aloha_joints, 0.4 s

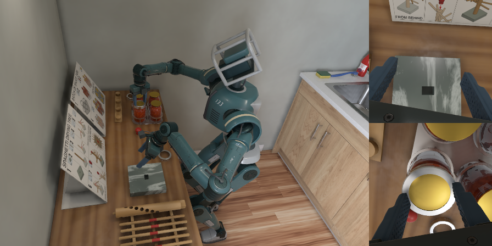R joints 76 51 -66 96 -97 104 102, 482 -277 140, 0 0 -100, -87 -50 0, 57. L joints 74 57 -63 121 -117 85 52, 498 224 186, 55 -7 -83, -11 -99 1, 85. Torso joints 324. Base. Camera 535 1086 1082, -19 -76 -62, -98 16 10
[1.291, 1.000, -1.100, 2.103, -2.048, 1.486, 0.908, 0.77, 1.330, 0.896, -1.148, 1.684, -1.697, 1.818, 1.786, 0.52, 0.324, 0.000, 0.000, 0.000]

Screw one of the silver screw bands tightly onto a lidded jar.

[1.294, 0.993, -1.102, 2.096, -2.049, 1.489, 0.906, 0.77, 1.287, 0.893, -1.140, 1.674, -1.729, 1.804, 2.279, 0.52, 0.323, 0.000, 0.000, 0.000]
